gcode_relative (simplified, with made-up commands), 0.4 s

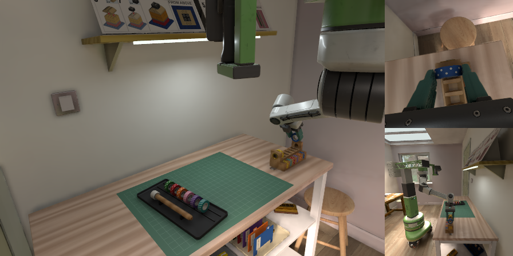R 961 -328 122, 25 -51 -83, -90 -44 0, 45. Base. Camera -29 368 582, 93 -17 -33, -20 -98 -5

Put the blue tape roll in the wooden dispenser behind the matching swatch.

G91 G1 X0.9 Y0.0 Z-32.7 A-0.2 B0.3 C0.0 S40.2
